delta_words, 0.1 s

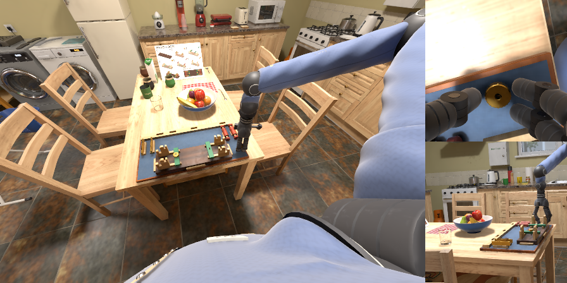R 156 625 515, 0 100 0, -10 0 -99, 31, tips 0 -27 176, 15 26 178, -15 27 178. Base. Camera 671, 0 76 65, 100 0 0

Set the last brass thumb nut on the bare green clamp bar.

R down 6 tipaway 0 close 1t500500500i500500500 B500500500
